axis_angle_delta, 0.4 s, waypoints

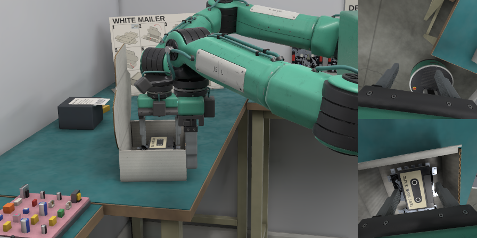R 610 -118 45, 0 -1 -100, -100 1 0, 78. L 536 280 142, 0 0 -100, -1 -100 0, 80. Base. Camera 549 1372 524, 1 -96 -27, -100 0 -2

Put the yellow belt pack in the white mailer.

right position: 0.0 0.0 1.1; rotation: 0.82 -0.34 -0.46 0.1
left position: 0.0 0.0 0.0
base: 0.0 0.0 0.0
